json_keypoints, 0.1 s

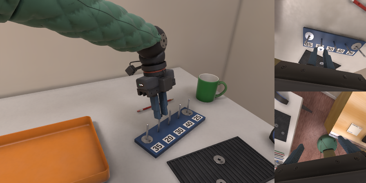R 641 38 303, 0 0 -100, 0 -100 0, 110. L 744 586 90, -8 -25 -97, 95 -31 0, 19. Camera 283 407 441, 76 43 -49, 49 -87 0
{"right": {"points": [640.9, 37.9, 423.1, 640.6, 102.6, 302.9, 640.5, -27.4, 303.2]}, "left": {"points": [753.5, 615.7, 206.0, 762.6, 580.1, 90.1, 725.2, 592.3, 90.1]}}

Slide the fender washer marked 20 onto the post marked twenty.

{"right": {"points": [640.7, 37.8, 423.1, 640.6, 102.7, 303.0, 640.5, -27.3, 303.2]}, "left": {"points": [753.5, 615.0, 202.8, 759.6, 580.3, 86.9, 728.1, 590.6, 86.9]}}
